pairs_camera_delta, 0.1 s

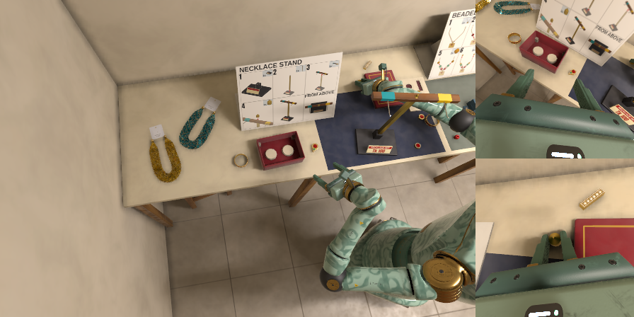R 568 -354 1473, -29 -37 88, 92 -37 15, 23. L 319 48 1145, -41 -42 81, 85 -49 18, 79. Base. Camera 2109, 0 -33 -94

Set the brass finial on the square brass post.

R: position x=+6 y=-5 z=-31 rotation rx=+0.1 ry=-0.1 rz=+0.0 grip=-23 | L: position x=+0 y=+0 z=+0 | base forward=+0 left=+0 turn_left=+0.0
